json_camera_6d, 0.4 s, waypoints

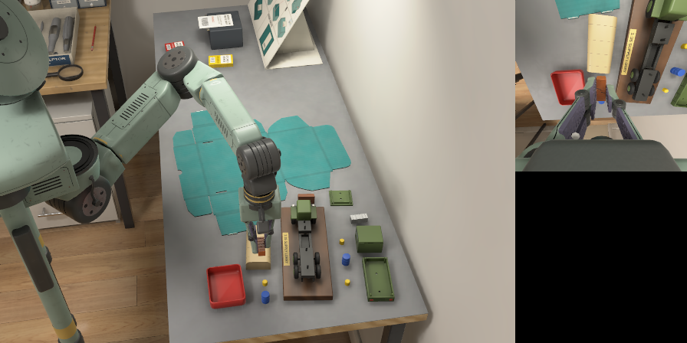R 7 152 1378, 2 72 70, 100 -8 5, 15. Base. Camera 1183, -2 -72 -69
{"arm": {"position": [0.007, 0.152, 1.378], "rotation": [-0.086, -0.693, 0.716, 0.996, -0.076, 0.047], "gripper": 0.015}, "base": [0.000, 0.000, 0.000]}

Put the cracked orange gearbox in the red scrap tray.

{"arm": {"position": [-0.062, 0.196, 1.367], "rotation": [-0.091, -0.689, 0.719, 0.996, -0.072, 0.057], "gripper": 0.010}, "base": [0.000, 0.000, 0.000]}
